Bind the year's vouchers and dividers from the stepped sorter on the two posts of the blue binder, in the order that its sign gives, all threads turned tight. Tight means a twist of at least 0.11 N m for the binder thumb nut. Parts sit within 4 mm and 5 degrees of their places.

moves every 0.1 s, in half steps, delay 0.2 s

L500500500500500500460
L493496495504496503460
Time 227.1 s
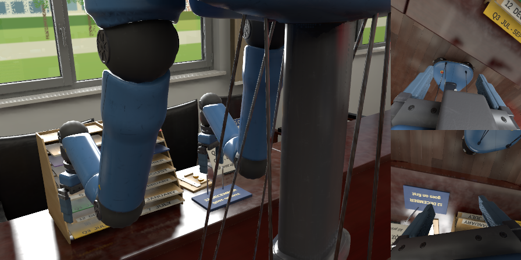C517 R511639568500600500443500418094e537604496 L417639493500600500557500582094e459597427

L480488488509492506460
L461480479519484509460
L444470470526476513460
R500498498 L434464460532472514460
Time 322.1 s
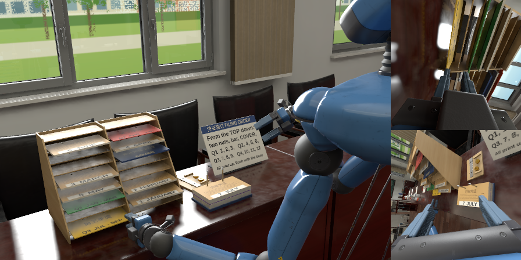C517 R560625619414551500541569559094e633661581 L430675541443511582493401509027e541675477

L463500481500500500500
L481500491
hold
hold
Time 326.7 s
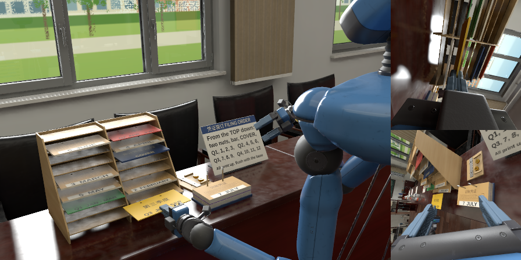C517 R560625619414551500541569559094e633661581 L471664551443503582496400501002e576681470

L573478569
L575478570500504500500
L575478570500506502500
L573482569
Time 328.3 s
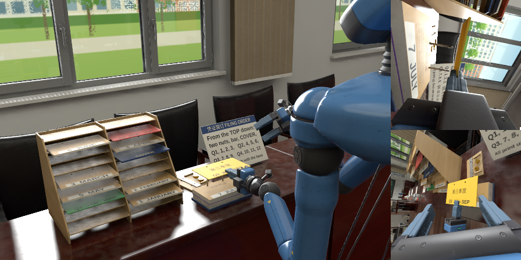C517 R560625619414551500541569559094e633661581 L527658602444500583500400500002e572681478

hold
L498506500
L496514497
L498520498
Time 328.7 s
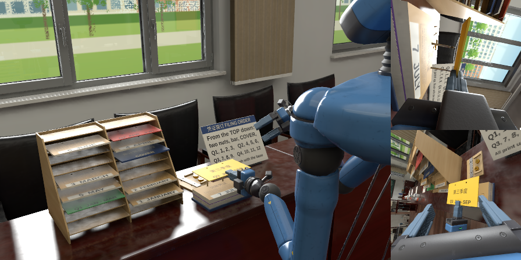C517 R560625619414551500541569559094e633661581 L527659602444500583500400500002e572681477

L500522500500502500500
L500534500
L500540500498500500500
L500538500493498495500
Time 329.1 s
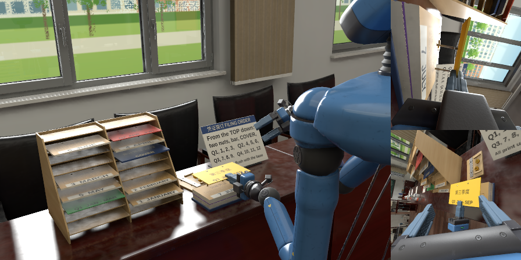C517 R560625619414551500541569559094e633661581 L527664602445500584500400500002e572681476

L500530500487498492500
L498522500487500492500
L498514500489500492500
L500508500
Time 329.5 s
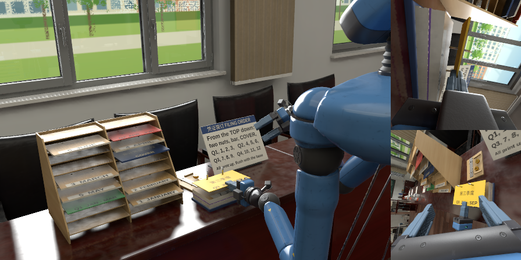C517 R560625619414551500541569559094e633661581 L527672602445508583496400507002e572681476

hold
hold
hold
L500498500500500500512
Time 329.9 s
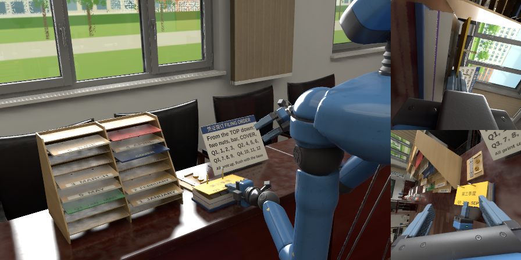C517 R560625619414551500541569559094e633661581 L527674602445512583493401510002e572681476

hold
hold
hold
hold
hold
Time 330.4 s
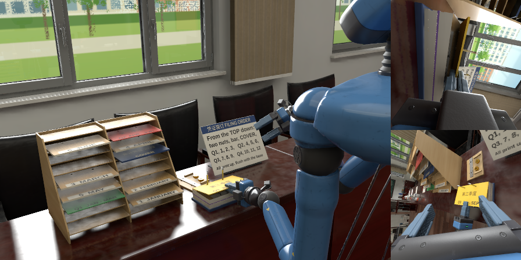C517 R560625619414551500541569559094e633661581 L527673602445513583493401511014e572681476

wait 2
L509500485
L517498472
L524496464
L521490459500500500506
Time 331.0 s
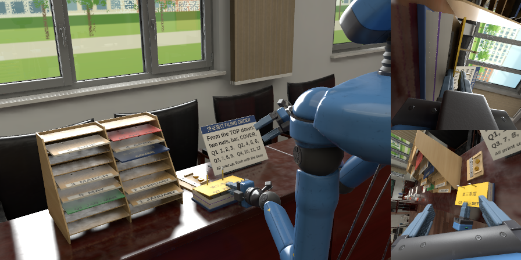C517 R560625619414551500541569559094e633661581 L530673598445513583493401510014e573681473

L489476456
L452462457500498500500
L425454463502496502500
L410452470502494502500
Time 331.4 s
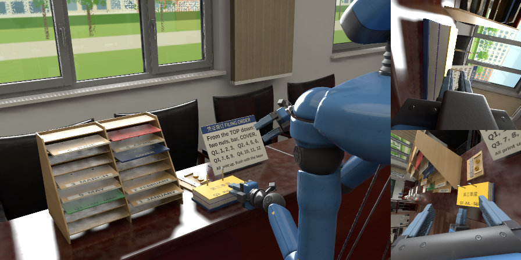C517 R560625619414551500541569559094e633661581 L526668590445513582493401511020e574681466

L403452475502494500500
L402454477502494500500
L402454479504494503500
L402454481504494503500
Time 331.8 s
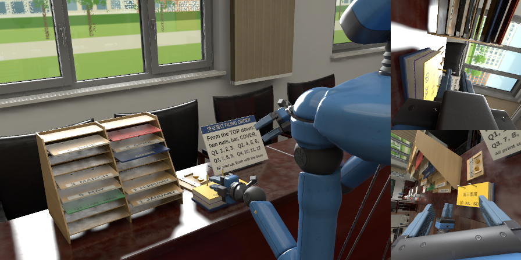C517 R560625619414551500541569559094e633661581 L505658584441511580494401509020e573681471

L401456483
L401458483502498502500
L401458483504498503500
L401456483
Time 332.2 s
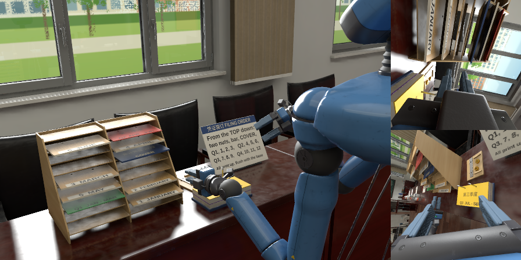C517 R560625619414551500541569559094e633661581 L480647580439508579495400506020e565680480

L401456483502498502500
L401458483502498502500
L401458483
L401456483504500503500
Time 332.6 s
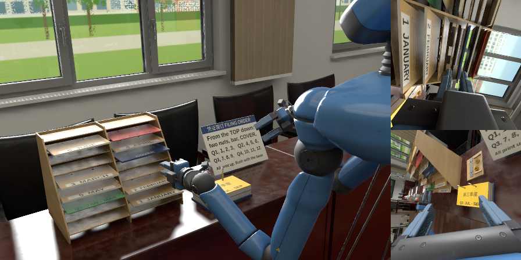C517 R560625619414551500541569559094e633661581 L461638577438506579497400505020e551676489

L404458482
L404458482502500500500
L404456482502500502500
L402456481502500502500
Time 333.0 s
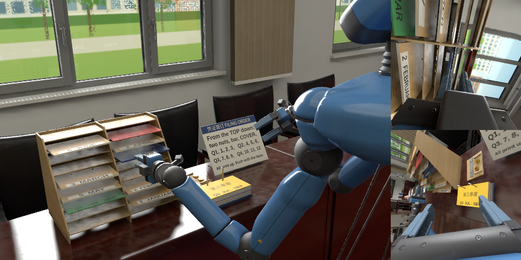C517 R560625619414551500541569559094e633661581 L436628573439503579498400502020e534669493

L403456484502502500500
L403456484502502500500
L408460482502500502500
L416464484
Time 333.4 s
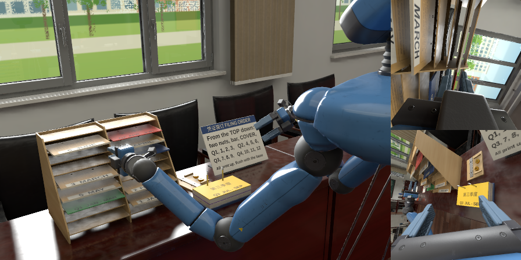C517 R560625619414551500541569559094e633661581 L416619570440501580499400501020e516657495

L437470487
L461480491
L480492497
L494496499502500500500
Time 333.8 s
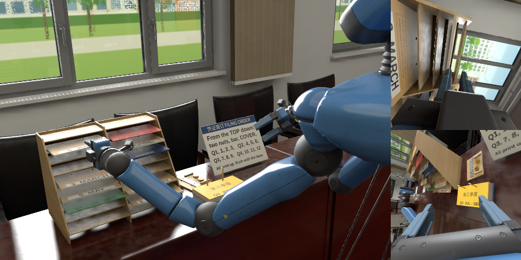C517 R560625619414551500541569559094e633661581 L402613567440501580500400501020e505646495

hold
hold
hold
hold
L497512508
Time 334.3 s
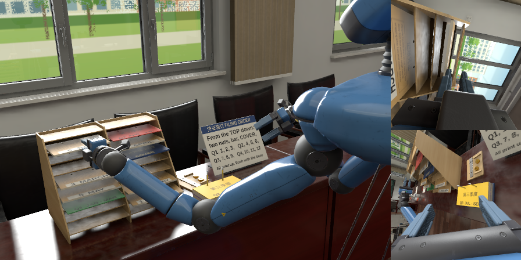C517 R560625619414551500541569559094e633661581 L401612567440500580500400500020e505645495

L489524516
L484526522
L481522525
L481512527
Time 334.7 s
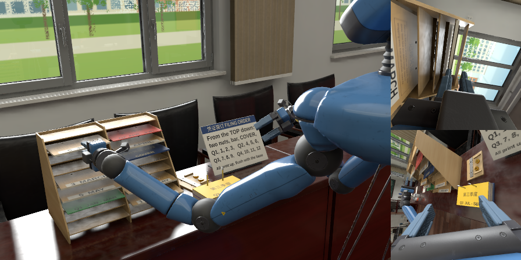C517 R560625619414551500541569559094e633661581 L398617571440500580500400500020e504644497

L481502527
L482500523498498500500
L485500518
L492498511
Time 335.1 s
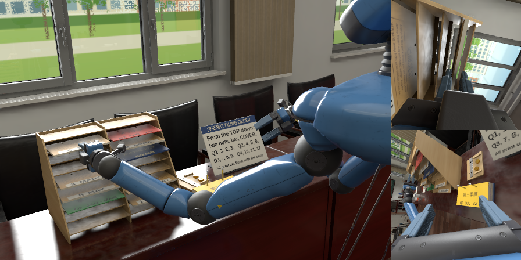C517 R560625619414551500541569559094e633661581 L395618576439500580500400500020e502638500

hold
hold
L500500498500500500480
L500500500
hold
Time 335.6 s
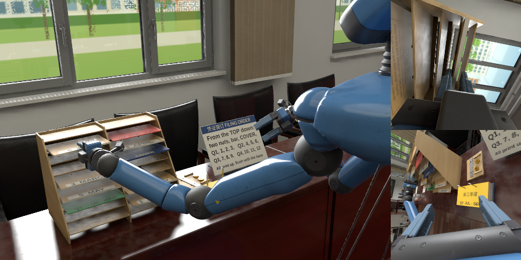C517 R560625619414551500541569559094e633661581 L393618577439501579500400500020e501637501

hold
hold
hold
hold
hold
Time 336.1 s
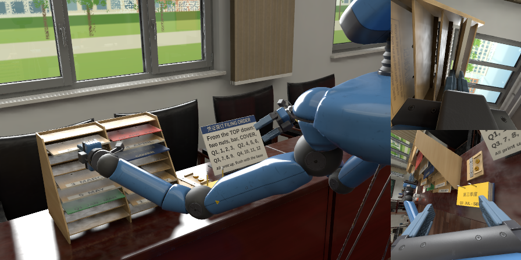C517 R560625619414551500541569559094e633661581 L393618577439501579500400501005e501637501

L508496487
L519494475
L529496460
L535496447
L543498436
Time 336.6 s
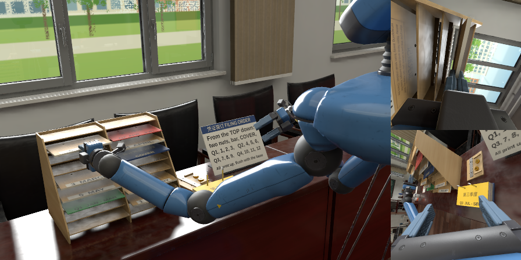C517 R560625619414551500541569559094e633661581 L397618572439501579499400501005e504642498

L548496431
L545496437
L541498448
L549506462502498502500
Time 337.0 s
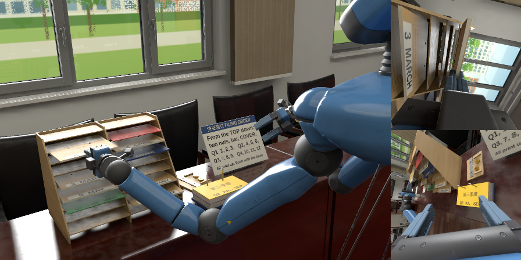C517 R560625619414551500541569559094e633661581 L408618556439501579500400501005e511653490

L566514473504494501500
L585518490504492501500
L596520508
L600522523500498502500
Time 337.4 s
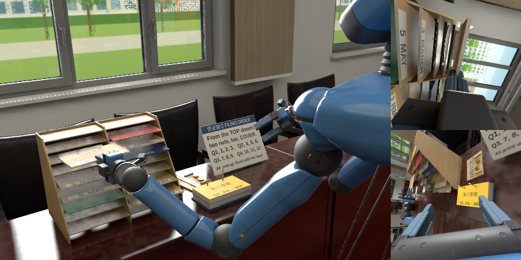C517 R560625619414551500542569559094e633661581 L421621552436500577500400499005e523664487

L598524531500498500500
L595526538
L592526542
L594524544500502502500
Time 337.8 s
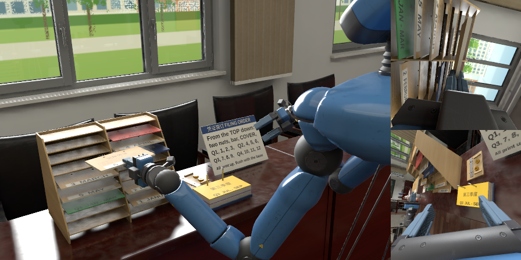C517 R560625619414551500541569559094e633661581 L443626558434500575500400499005e540673486

L592524546
L591526548500504500500
L591526548
L589526548500504500500
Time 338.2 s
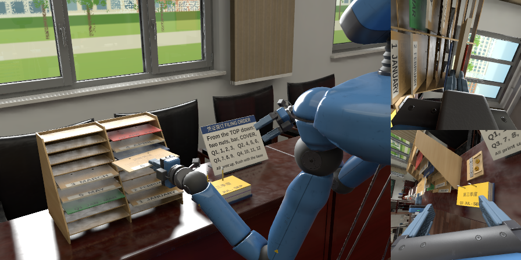C517 R560625619414551500541569559094e633661581 L463632568435500576500400500005e554678485

L589526550
L589526550500504500500
L589526550500506500500
L589528550500506500500
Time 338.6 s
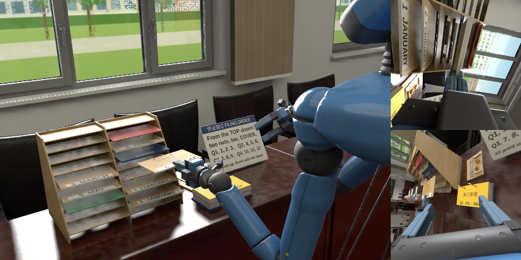C517 R560625619414551500541569559094e633661581 L483638579437500578500400500005e564680481

L589528550500506500500
L589530550500506500500
L587532549500506500500
L587532549500506500500
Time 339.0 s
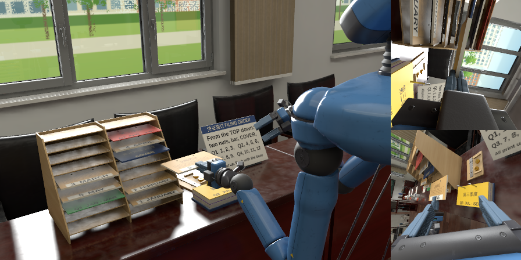C517 R560625619414551500541569559094e633661581 L506646591441501580500400500005e570681478

L585534547500506500500
L576534541
L563532533500504500500
L537530521
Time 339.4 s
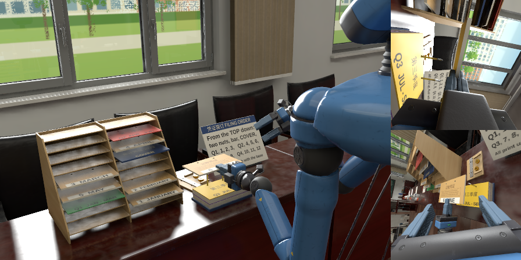C517 R560625619414551500541569559094e633661581 L522653600443501582500400501005e571681479

L513528508
L502516500
L500504498
hold
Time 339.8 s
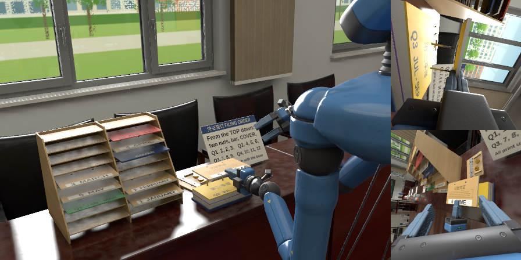C517 R560625619414551500541569559094e633661581 L527658603444501583499400501005e572681478

L500498500502500502500
hold
hold
L498506498
L499514496
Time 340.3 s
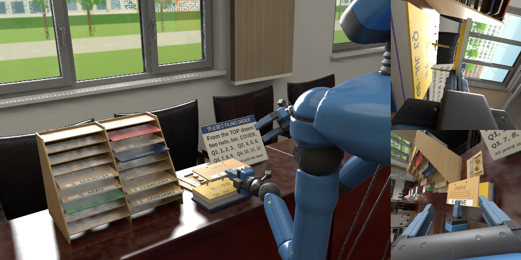C517 R560625619414551500541569559094e633661581 L527658603444500583500400500005e572681478

L499518496
L500522498
L500530500
L500536500500500498500
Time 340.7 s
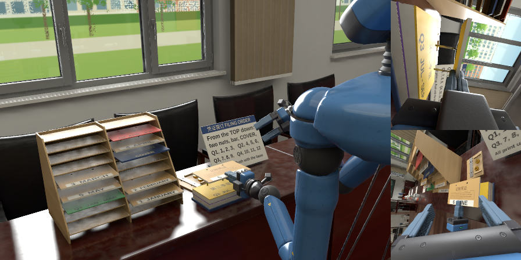C517 R560625619414551500541569559094e633661581 L527663602444500583500400500005e572681476

L500534500493500495500
L500528500487500492500
L500520502487500492500
L500514500491500492500
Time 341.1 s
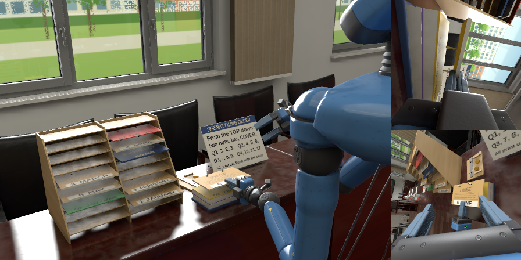C517 R560625619414551500541569559094e633661581 L527670602444506583496400505005e572681476

L500506500
L500500500498500500500
hold
hold
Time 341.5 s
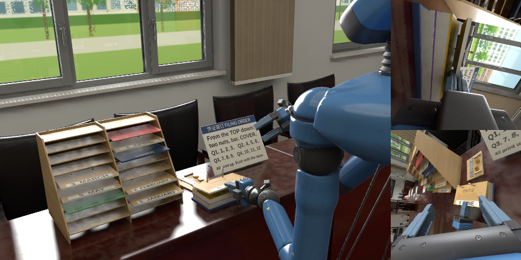C517 R560625619414551500541569559094e633661581 L527673602444512582493401510005e572681477

L500498500500500500512
hold
hold
hold
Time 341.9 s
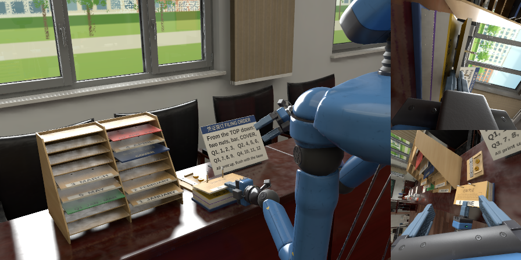C517 R560625619414551500541569559094e633661581 L527672602445513582493401511009e572681477

hold
hold
L509500485
L519500473
L524496464
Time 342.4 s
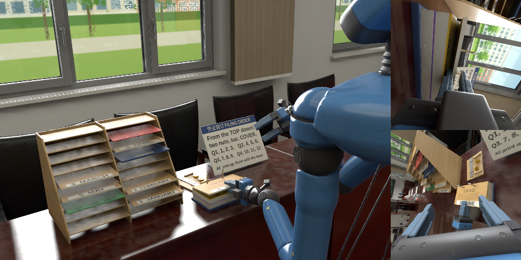C517 R560625619414551500541569559094e633661581 L527672601444513582493401510018e572681475

L521490459502500500503
L492484452500500500500
L456480446
L428476447
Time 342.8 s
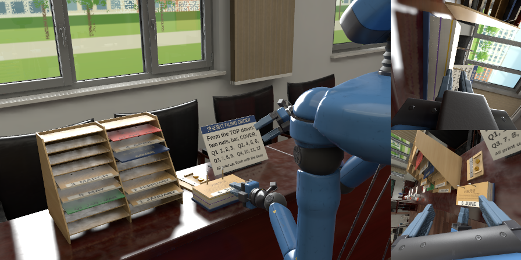C517 R560625619414551500541569559094e633661581 L530670592445513582493401510021e574681467

L411476452
L402478457500498500500
L399480462502496500500
L400482465502496500500
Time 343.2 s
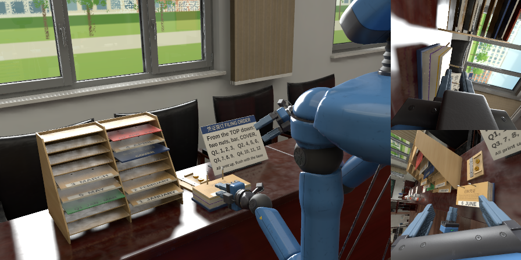C517 R560625619414551500541569559094e633661581 L508665580444512582493401510021e577681464

L400482465502496500500
L398482466
L398482466502498502500
L400484467504498503500
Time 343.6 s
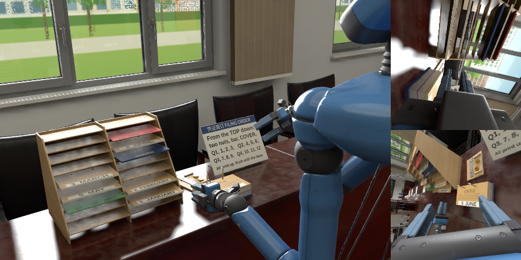C517 R560625619414551500541569559094e633661581 L485661573442511581493401508021e573681471

L400484469504500503500
L400484469
L400484467504500503500
L400484467504502503500
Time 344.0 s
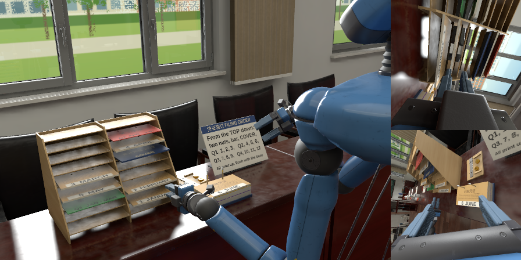C517 R560625619414551500541569559094e633661581 L465658566442508581495400506021e562680478

L400484467504502503500
L400484467504502503500
L400484467504502503500
L400482467502504502500
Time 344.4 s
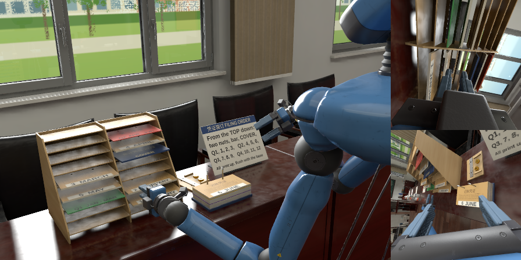C517 R560625619414551500541569559094e633661581 L443654559444504583497400503021e546676482

L402484467502504502500
L406484468504502501500
L414486471504502501500
L435488477
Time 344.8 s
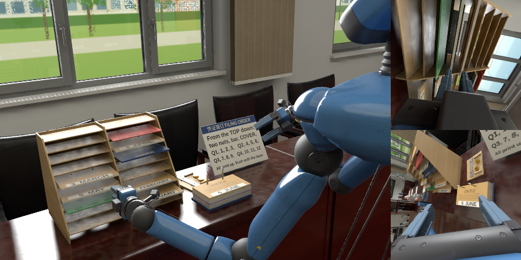C517 R560625619414551500541569559094e633661581 L421651552446501584499400501021e528668483

L458492485500500502500
L481496493
L496498497
hold
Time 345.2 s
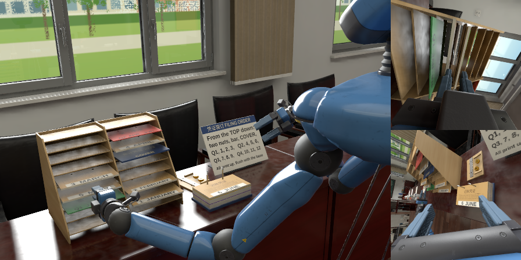C517 R560625619414551500541569559094e633661581 L410649549447500585500400500021e518662483

hold
L494510509
L488520520
L485522526
L483520528
